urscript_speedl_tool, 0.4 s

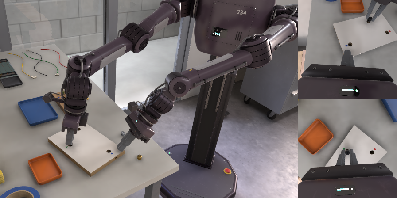R -208 662 756, -17 98 0, -1 0 100, 14. L -34 673 747, -59 76 -28, -42 0 91, 0. Camera 1554, 5 53 84, 100 -9 0

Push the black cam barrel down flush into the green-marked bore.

speedl(in_tool([0.001, -0.001, 0.005, 0.00, 0.00, 0.00]), a=5) # right
rq_move(255) # right
speedl(in_tool([0.000, 0.000, 0.000, 0.00, 0.00, 0.00]), a=5) # left
rq_move(255) # left
